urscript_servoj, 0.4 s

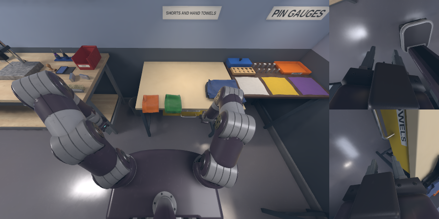R joints 19 45 45 82 -2 -19 -95, 478 -328 765, 43 -13 -89, 88 -17 45, 43. L joints 40 22 27 113 1 16 -66, 306 393 903, 1 0 -100, -43 -91 -1, 49. Torso joints 730. Base. Head 0 56. Camera 14 1 1593, 56 0 -83, 0 -100 0
servoj([0.3279, 0.7856, 0.7903, 1.4395, -0.0322, -0.3402, -1.6583]) # right
rq_move(140) # right
servoj([0.6969, 0.3895, 0.4790, 1.9779, 0.0116, 0.2831, -1.1472]) # left
rq_move(121) # left
set_torso([0.730])
set_base([0.000, 0.000, 0.0000])
set_head([0.0016, 0.9786])

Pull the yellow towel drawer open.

servoj([0.2132, 0.8728, 0.9025, 1.3883, -0.1265, -0.7108, -1.5981]) # right
servoj([0.6972, 0.3900, 0.4791, 1.9777, 0.0126, 0.2831, -1.1484]) # left
set_base([0.000, 0.000, 0.0001])
